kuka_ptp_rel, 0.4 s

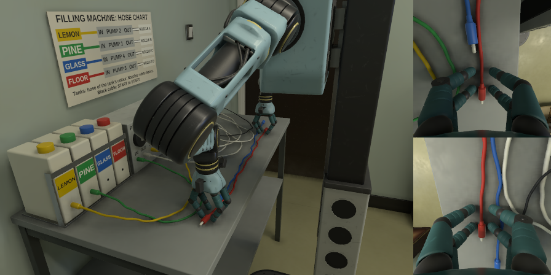R joints 39 97 -97 109 76 -34 18, 225 -465 16, 0 5 -100, 100 -1 0, 21, tips 19 -18 131, 19 19 131, -19 18 131, -19 -19 131. L joints 30 66 -90 131 34 -66 67, 218 199 16, -1 -5 -100, -99 16 0, 21, tips 18 19 131, 19 -19 131, -19 -19 131, -19 19 131. Torso joints 801. Base. Camera -61 815 501, 39 -85 -37, -92 -40 -5

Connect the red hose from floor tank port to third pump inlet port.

R: PTP_REL {A1 0.01, A2 0.03, A3 0.03, A4 0.05, A5 -0.02, A6 -0.04, A7 0.03}
R: GRIP(12.9)
R: SET_thumb({thumb_x 0.0, thumb_y 5.3, thumb_z 0.2})
R: SET_index({index_x 0.0, index_y -4.5, index_z 0.0})
R: SET_middle({middle_x 0.0, middle_y -5.1, middle_z -0.5})
R: SET_ring({ring_x 0.0, ring_y 5.5, ring_z -0.4})
L: PTP_REL {A1 0.04, A2 -0.01, A3 0.04, A4 -0.04, A5 0.09, A6 0.00, A7 -0.06}
L: GRIP(14.0)
L: SET_thumb({thumb_x 0.0, thumb_y -4.6, thumb_z 0.0})
L: SET_index({index_x 0.0, index_y 4.2, index_z 0.1})
L: SET_middle({middle_x 0.0, middle_y 4.1, middle_z -0.1})
L: SET_ring({ring_x 0.0, ring_y -4.2, ring_z -0.2})
